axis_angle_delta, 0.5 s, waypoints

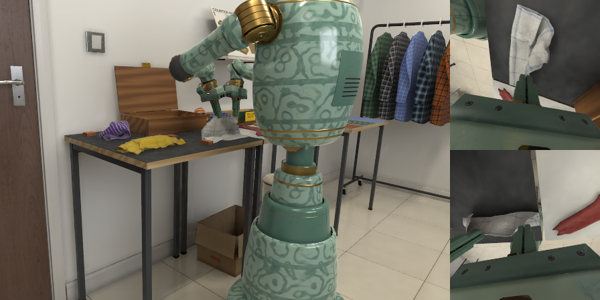R 431 -152 903, -17 18 -97, -1 -98 -18, 2. L 432 -36 902, -21 -25 -95, 98 -3 -21, 2. Base. Camera -597 1108 1094, 64 -74 -22, -75 -66 4

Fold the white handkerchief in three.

right position: 0.0 -0.3 1.8; rotation: 0.03 0.11 -0.99 13.3; gripper: 4.1
left position: 0.1 0.0 -0.1; rotation: 0.09 -1.00 0.02 0.5; gripper: 0.3
base: 0.0 -0.1 0.0
